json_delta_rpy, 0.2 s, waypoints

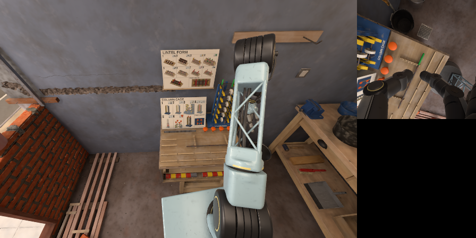R 642 -405 294, -5 -3 -100, -97 -23 5, 13, tips 0 -19 176, 30 123 158, 0 17 178, -30 122 159. Base. Camera 18 190 1079, 67 -11 -74, -16 -99 0

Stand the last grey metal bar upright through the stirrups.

{"arm": {"position": {"x": -13.0, "y": -8.7, "z": -37.1}, "rotation": {"roll": 7.9, "pitch": 2.6, "yaw": -5.3}, "thumb": {"thumb_x": 0.0, "thumb_y": -0.6, "thumb_z": -0.3}, "index": {"index_x": 0.0, "index_y": 1.4, "index_z": -1.5}, "middle": {"middle_x": 0.0, "middle_y": 0.3, "middle_z": -0.3}, "ring": {"ring_x": 0.0, "ring_y": 2.4, "ring_z": -2.3}}}
